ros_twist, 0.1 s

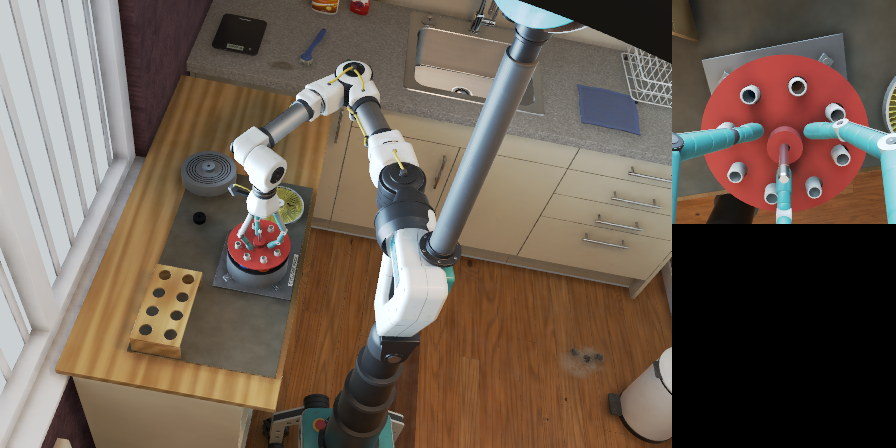R 326 -307 123, 0 0 -100, -77 -64 0, 45, tips 0 -29 199, 25 14 199, -25 14 199. Base. Camera 388 828 1610, -14 -62 -77, -99 5 14

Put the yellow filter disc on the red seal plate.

twist: {linear: {x: -0.001, y: 0.000, z: 0.156}, angular: {x: 0.00, y: 0.00, z: 0.00}}
gripper: {position: 0.046}
thumb: {thumb_x: 0.000, thumb_y: 0.000, thumb_z: 0.000}
index: {index_x: 0.000, index_y: 0.000, index_z: 0.000}
middle: {middle_x: -0.010, middle_y: -0.001, middle_z: 0.003}
cmd_vel: {linear: {x: 0.000, y: 0.000}, angular: {z: 0.00}}
